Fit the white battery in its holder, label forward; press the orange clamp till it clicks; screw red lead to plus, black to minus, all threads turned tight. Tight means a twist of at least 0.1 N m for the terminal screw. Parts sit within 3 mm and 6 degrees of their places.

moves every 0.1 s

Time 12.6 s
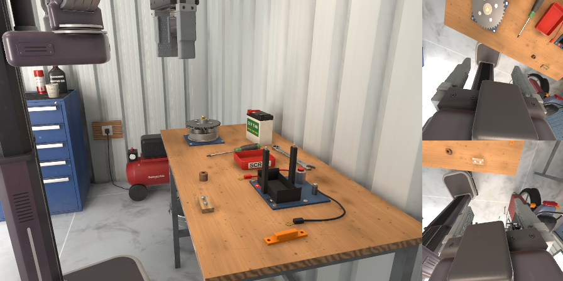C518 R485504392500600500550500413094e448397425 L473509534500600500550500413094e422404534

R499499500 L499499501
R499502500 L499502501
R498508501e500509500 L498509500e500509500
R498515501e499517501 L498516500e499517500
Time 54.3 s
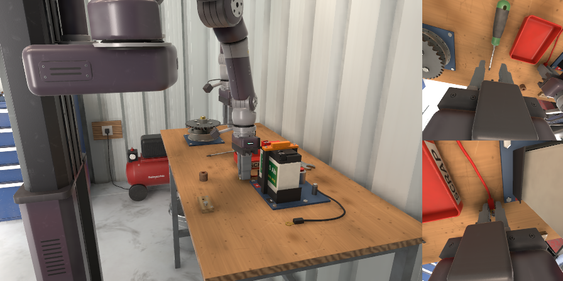C518 R526596459502600490526490404015e506477438 L517569512500600500531500405034e508443507

hold
hold
R499500499501500500497
hold
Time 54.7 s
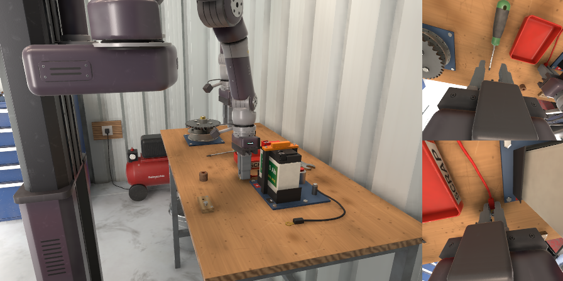C518 R526596459502600490526490404012e506477438 L517569512500600500531500405034e508443507

R499500499500500500500
hold
hold
hold
hold
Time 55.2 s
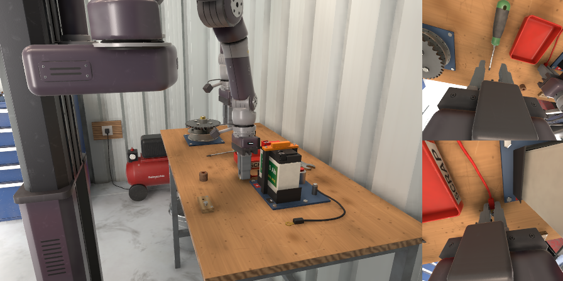C518 R526596459502600491526490404012e506477438 L517569512500600500531500405034e508443507

R499495499
R499491499500500500496
R500486499
R500483499
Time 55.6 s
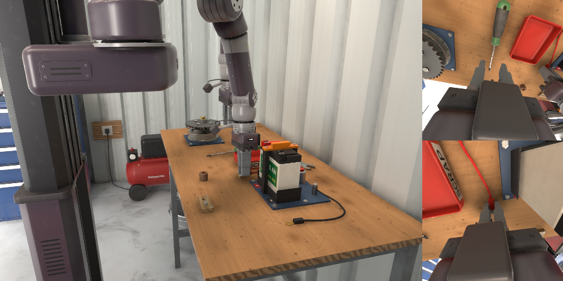C518 R525592459502600491526491404011e506474438 L517569512500600500531500405034e508443507

R500473499
R500463499
R499455499
R499453499
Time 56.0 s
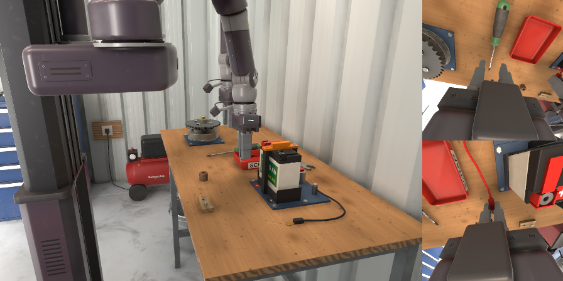C518 R526577459502600491526491404011e505461436 L517569512500600500531500405034e508443507

R499452499
R501453499
R507458495501500501500
R514467489502501501500
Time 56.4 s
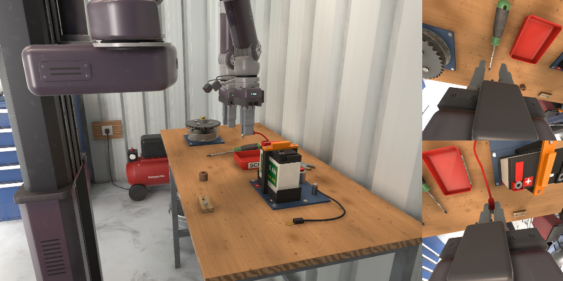C518 R527559458502600492526492404011e503446432 L517569512500600500531500405034e508443507

R521480484502501501500
R525492482503501500500
R526499482504501500500
R525502482504501500500
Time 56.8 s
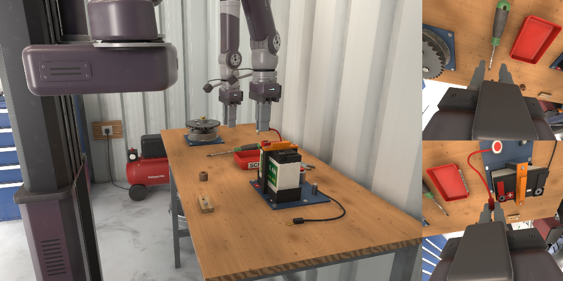C518 R538556451500600497525497403011e509442425 L518569512500600500531500405034e508443507

R522502484503501500500
R517501487502501500500
R509500493501500500500
hold
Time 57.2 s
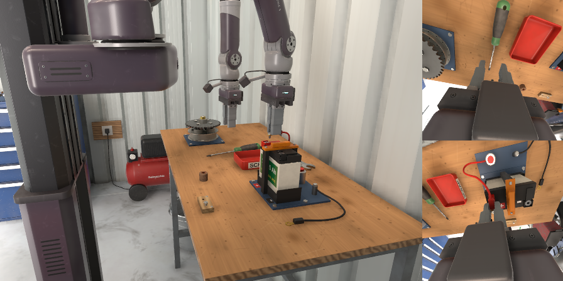C518 R544557447500600500524500403011e514443421 L518569512500600500531500405034e508443507

R499499499
hold
hold
hold
R495503500
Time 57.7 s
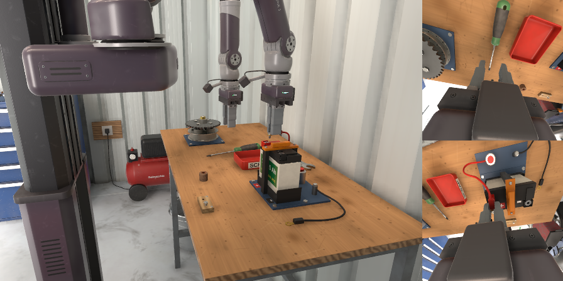C518 R544557447500600500524500403011e514443421 L517569512500600500531500405034e508443507

R490506502
R492506502
R497504501
R500505499
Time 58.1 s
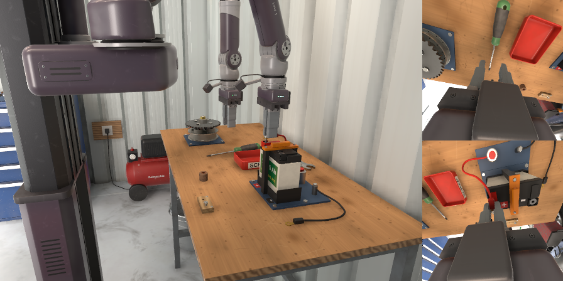C518 R541560448500600500524500403011e513444423 L517569512500600500531500405034e508443507

R500505498
R500505499
R499503499
R499502499
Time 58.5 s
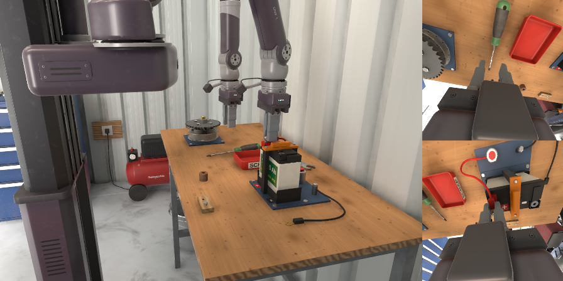C518 R542562448500600500524500403011e514446423 L518569512500600500531500405034e508443507

hold
hold
hold
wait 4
R500499499
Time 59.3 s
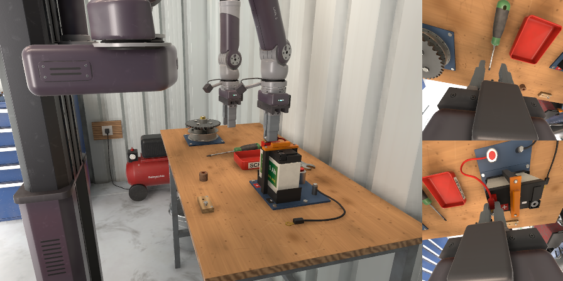C518 R542562448500600500524500403011e514446423 L517569512500600500531500405034e508443507

R500499498
R500498497
R499498496
R500499497
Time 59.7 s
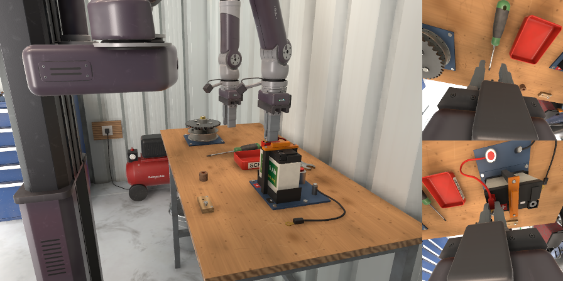C518 R542562447500600500524500403011e514446423 L518569512500600500531500405034e508443507

R500499497
R500499497
hold
hold
hold
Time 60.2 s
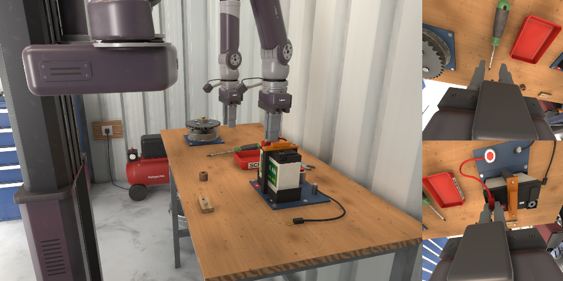C518 R542562447500600500524500403011e514446422 L517569512500600500531500405034e508443507

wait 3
R499500499
R499501499
R499502499
R499502499500500500510
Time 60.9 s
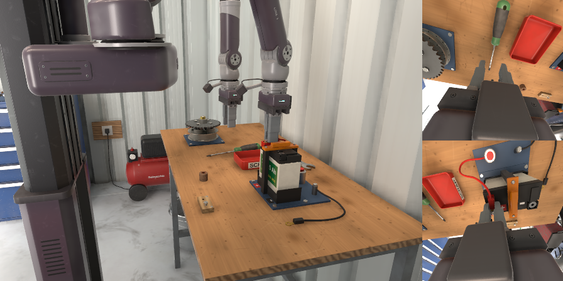C518 R542562447500600500524500403011e514446422 L517569512500600500531500405034e508443507

R499501499500500500508
R499499499
R499495499
R499490499
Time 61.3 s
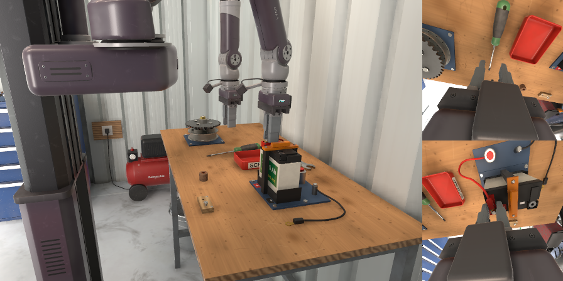C518 R542562447500600500524500403019e514446422 L518569512500600500531500405034e508443507

R500479499
R500468496500499500506
R501454483500494500500
R502446467500489500508
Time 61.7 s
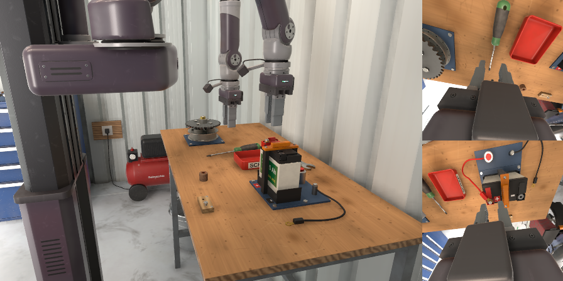C518 R543547443500600500530500404033e511436418 L518569512500600500531500405034e508443507

R503445453500484500500
R504449446500480500508
R505451443499479501500
R505451442499479501508
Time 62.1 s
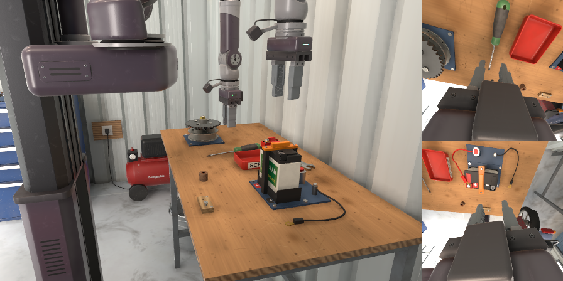C518 R545526421500600501554501416049e504419402 L517569512500600500531500405034e508443507

R505451442499479501500
R504451443498479500507e482469471
R504451444498479500500e486467476
R504454446499480500504e488470479
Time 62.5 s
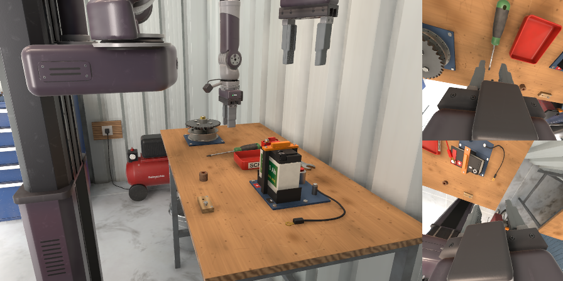C518 R547506399501600501577500436060e495405389 L517569512500600500531500405034e508443507

R504464456499484501500e490480485
R502474468498488501500e494487490
R501486483e498493496
R500495493499498500500
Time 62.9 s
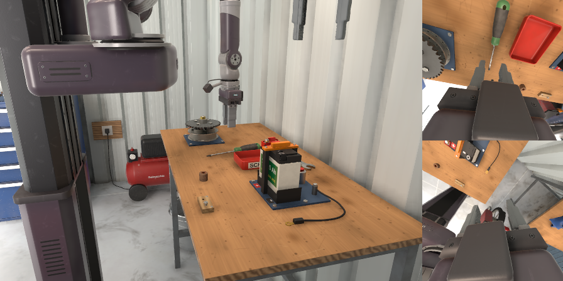C518 R548497387500600500585500447060e492399384 L518569512500600500531500405034e508443507

R499499499
hold
hold
hold
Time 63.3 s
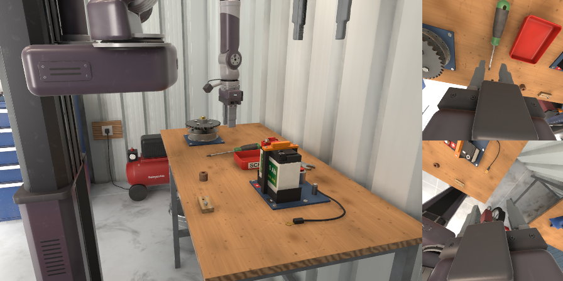C518 R548497388500600500585500447060e492399384 L518569512500600500531500405034e508443507

L499509499500500499497
L499522499501500498500
L500537500501501497500
L500544500501501496493
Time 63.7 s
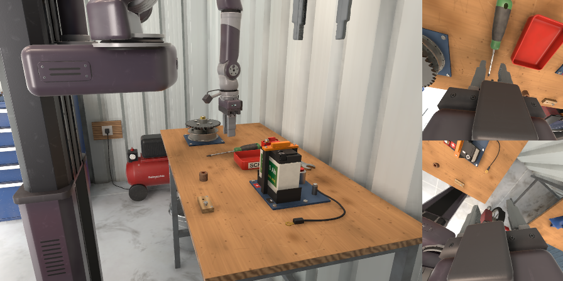C518 R548497387500600500585500447060e492399384 L518580512503600501531500405024e510451508

L499541499501501497500
L499533499
L500525500
L500519500
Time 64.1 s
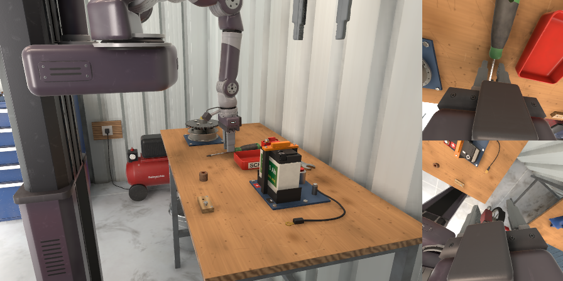C518 R548497388500600500585500447060e492399384 L518594512504600502530500405024e512466509

L500510500500500499500
hold
L500499500
hold
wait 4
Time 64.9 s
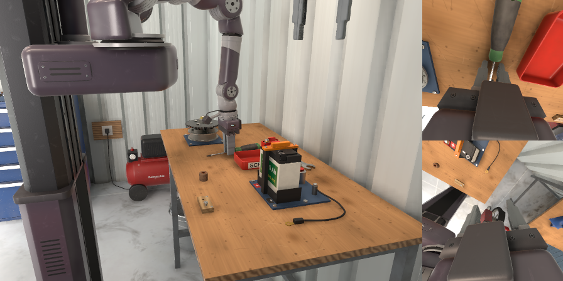C518 R548497388500600500585500447060e492399384 L518595512505600501530500405024e512469509

L500502500500499500492
L500504500500499499476
hold
hold
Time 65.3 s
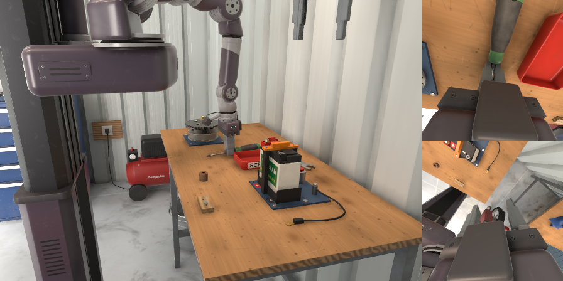C518 R548497388500600500585500447060e492399384 L518597512506600501531500405009e512470510

hold
hold
hold
L499493499500500501500
L499485499
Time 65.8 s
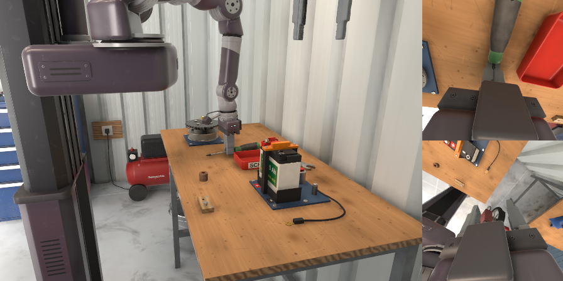C518 R548497388500600500585500447060e492399384 L518595512505600501531500405005e512469509

L500474500500500501500
L499465500500500501500
L499459499500500502500
L499456499499500503500
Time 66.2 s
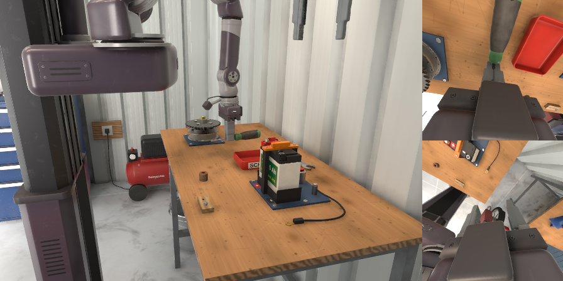C518 R548497388500600500585500447060e492399384 L518581512503600502531500405005e511456508

L499456499
L499459500499500502500
L499469500499500502500
L500477498
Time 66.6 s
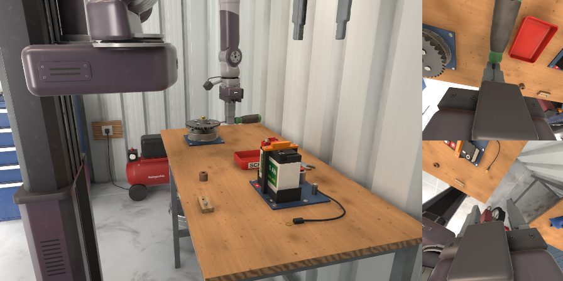C518 R548497387500600500585500447060e492399384 L518566512500600500531500405005e507441506

L505482489502504496500
L512482480505507490500
L516479471506510485500
L519476464506512483500
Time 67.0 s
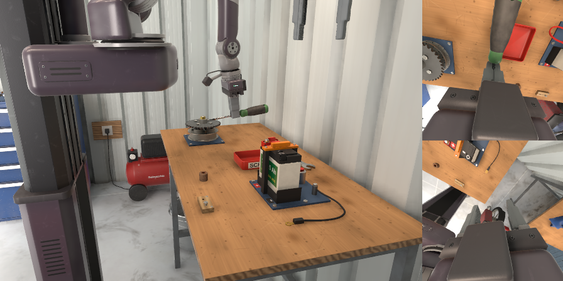C518 R548497388500600500585500447060e492399384 L523558503516599506521503402005e506433498

L521474458505514480500
L522473454504515478500
L523473449502516476500
L524473445501517474500
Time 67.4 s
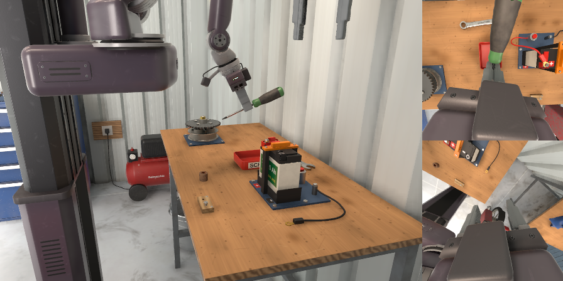C518 R548497387500600500585500447060e492399384 L533547483547588506501506400005e504427482

L525475440499517473500
L525476434497518472500
L525479429494519472500
L524482425492520473500
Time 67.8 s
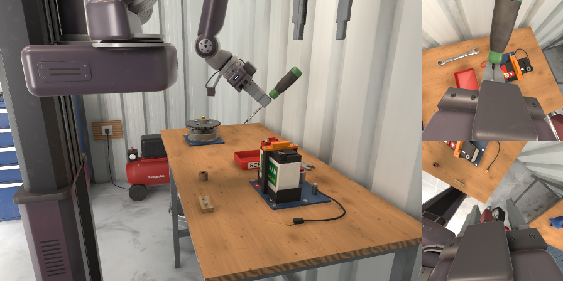C518 R548497387500600500585500447060e492399384 L543538456576564487478506403005e503431465

L522486420490519474500
L519489417489519476500
L513491416488519477500
L508493416487518479500
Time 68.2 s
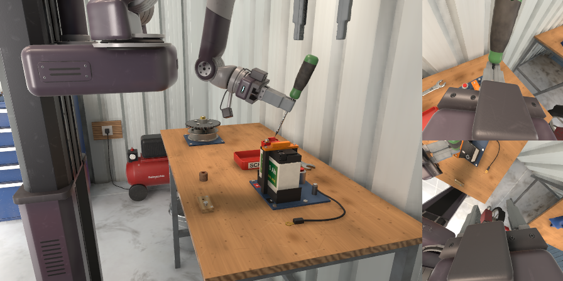C518 R548497387500600500585500447060e492399384 L551534422585532459456504411005e504445447

L503495419487517482500
L499496424487515484500
L494497433488514486500
L492498443490512489500
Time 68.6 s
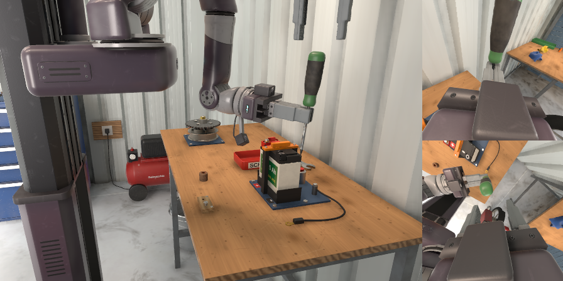C518 R548497387500600500585500447060e492399384 L551533395580508441441501419005e500460432

L494499466493508494500
L496499488
hold
L499499501500500500500
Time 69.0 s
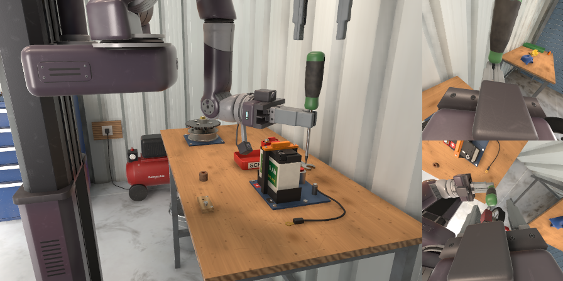C518 R548497387500600500585500447060e492399384 L550532386576500436436500424005e499464429

hold
hold
hold
hold
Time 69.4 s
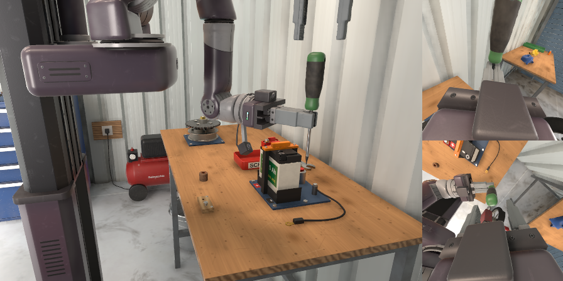C518 R548497387500600500585500447060e492399384 L550533386577500436436500423005e499465429

hold
hold
L498499502
L498499502
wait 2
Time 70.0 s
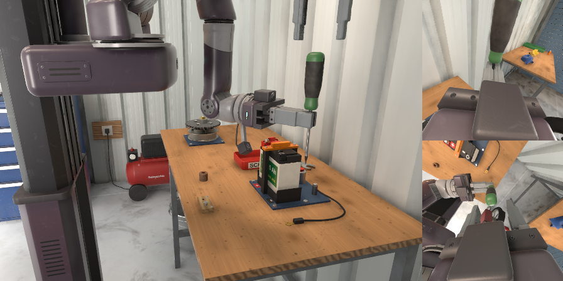C518 R548497387500600500585500447060e492399384 L550533386577500436436500423005e499465429

R498508502500501500497
R498518503500502500492
R499528503500502500500 L499499501
R499531502500502499497
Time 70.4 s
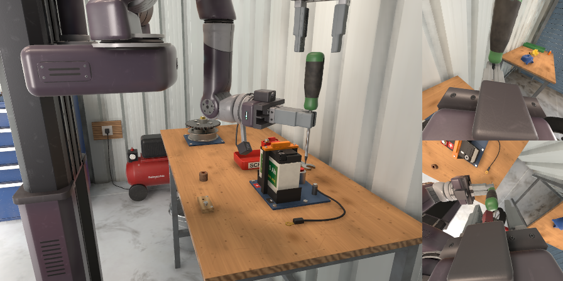C518 R548504388500600500584500445052e496401384 L550533386577500436436500423005e499465429

R499531502
R498528501500501499497
R498524501
R498519501
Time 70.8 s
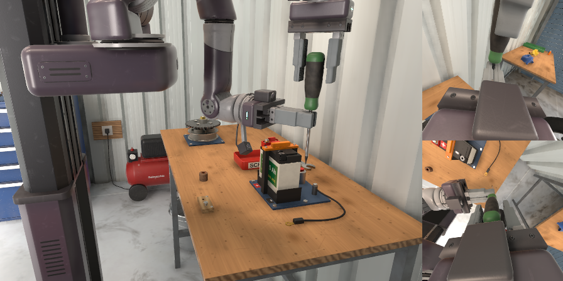C518 R548515388500600500583500444046e503406385 L550533386577500436436500423005e499465429

R499511501
hold
hold
R498498501500500500460
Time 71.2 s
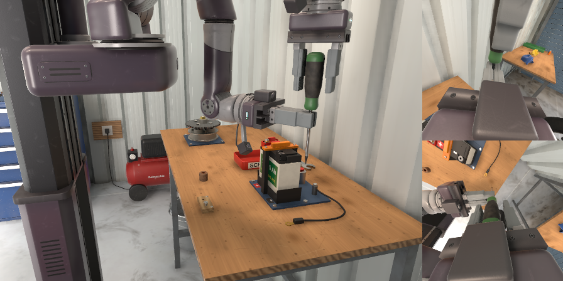C518 R548519388500600500583500444046e505407385 L550533386577500436436500423005e499465429

R498499501500500500460
R499499500500500500470
hold
hold
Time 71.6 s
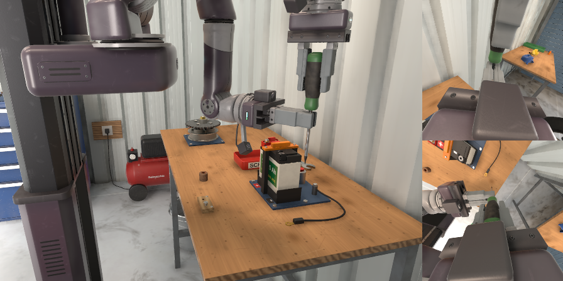C518 R548519388500600500583500444030e505407385 L550533386577501436436500423005e499464429

hold
L499498502499500500540
L499498502499500500540
L498499501500500500528
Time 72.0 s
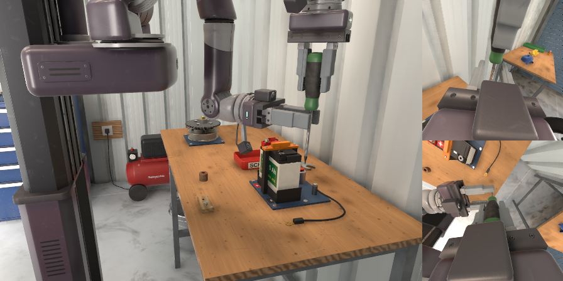C518 R548519388500600500583500444030e505407385 L550532386577500436436500423035e499464429

hold
L497499502
L493499505
L489499509
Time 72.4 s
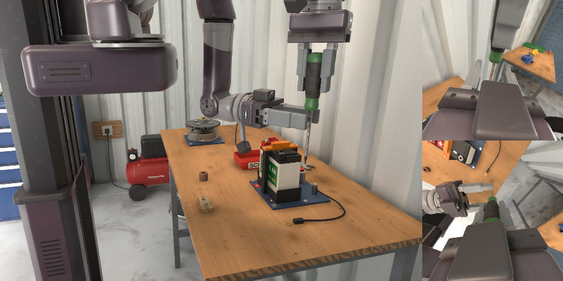C518 R548519388500600500583500444030e505407385 L549532387577501436436500423048e499464429

L485499512
L487499511
L492499506
hold
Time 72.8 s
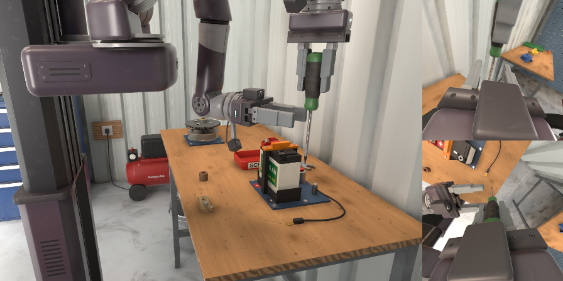C518 R548519388500600500583500444030e505407385 L544533391577501436436500423048e498464430

L499499501
hold
L500500503500499500500
L507503513503494502500
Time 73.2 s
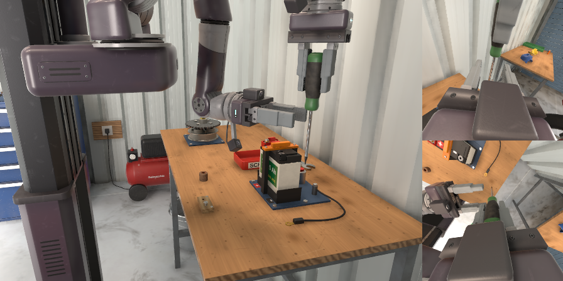C518 R548519388500600500583500444030e505407385 L545533391577501436436500423048e498464430

L518510533507484506500
Re501500500 L526518557510473511500e495489512
Re502500500 L525524579510465517500e489486519
Re502499500 L513528594508459521500e485484523
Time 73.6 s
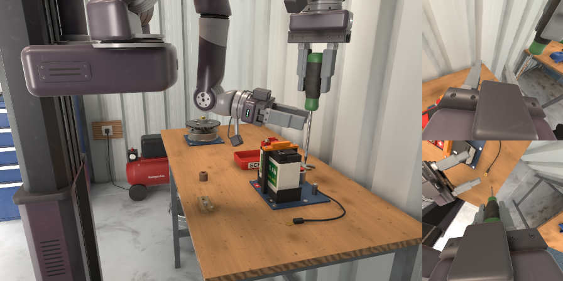C518 R548519388500600501583500444030e505407385 L554540412592519465464503407048e497460435

L496529596504458524500e484485522
Re500501500 L481529586500461523500e483487520
Re501500500 L474524566497468519500e486491516
L478516541497478513500e491494509
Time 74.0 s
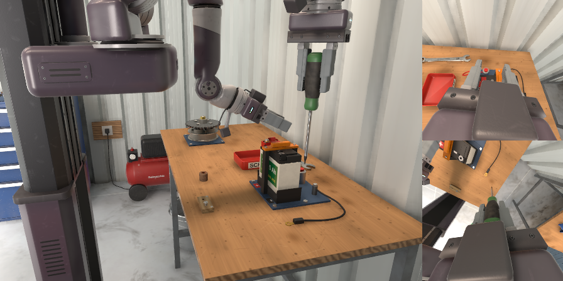C518 R548519388500600500583500444030e505407385 L551550443589545509510501401048e491455443

L487508519498489507500e496496504
Le498499501
hold
hold
